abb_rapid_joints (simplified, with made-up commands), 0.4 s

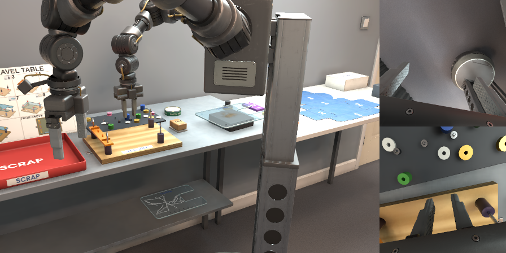R joints 92 25 -120 104 -62 -5 37, 485 -199 927, 0 0 -100, -76 -65 0, 29. L joints -31 120 16 118 -62 14 134, 396 494 1102, 0 0 -100, 0 -100 0, 110. Torso joints 843. Base. Camera 7 1233 1453, 14 -92 -36, -99 -16 2
T_ROB_R: MoveAbsJ [92.1,24.8,-119.6,103.8,-61.6,-4.8,37.2], v10, fine, tool0;
T_ROB_R: g_MoveTo 28.8;
T_ROB_L: MoveAbsJ [-30.6,120.0,16.5,118.5,-62.4,14.3,134.3], v10, fine, tool0;
T_ROB_L: g_MoveTo 110.0;
Set_torso [842.5];
Set_base [0.0,0.0,0.0];

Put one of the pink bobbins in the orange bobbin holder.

T_ROB_R: MoveAbsJ [92.1,39.6,-124.2,108.4,-58.2,-8.4,25.7], v300, fine, tool0;
T_ROB_L: MoveAbsJ [-30.9,120.0,16.5,118.4,-62.3,14.1,134.3], v10, fine, tool0;
Set_torso [844.1];
Set_base [0.2,0.0,0.0];
